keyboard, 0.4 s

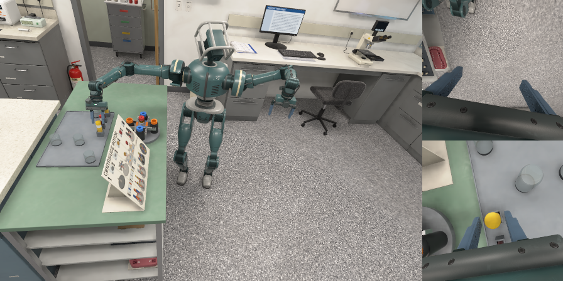R -565 925 1136, 6 90 -43, -99 0 -13, 45. L 514 749 1163, 0 100 0, 99 0 -10, 110. Base. Camera 1034, 9 65 75, 99 -13 0

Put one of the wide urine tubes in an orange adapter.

R> f7
